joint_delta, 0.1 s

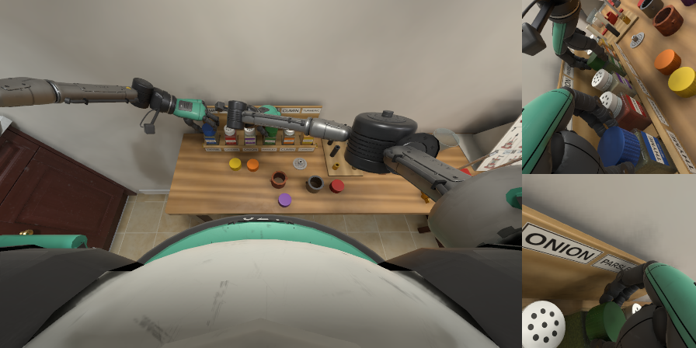R joints 60 5 -89 68 16 -98 100, 519 -32 915, 5 -27 -96, 81 -56 20, 38, tips 14 21 124, 24 71 125, 7 76 125, -10 43 56, -22 42 51. L joints 86 43 -128 67 -7 45 56, 520 203 919, 21 -20 -96, 3 98 -20, 39, tips 22 -20 124, 24 -73 125, 6 -74 125, -10 -43 56, -22 -42 51. Torso joints 396. Base. Head 0 63. Camera 68 2 1434, 44 0 -90, 0 -100 0

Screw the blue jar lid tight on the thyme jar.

R503454511424515462542485t507542482i497481494m499476491r500500500l501499501 L481458509421488601458484t497455481i497523493m499523491r500500500l500500500 B500500500
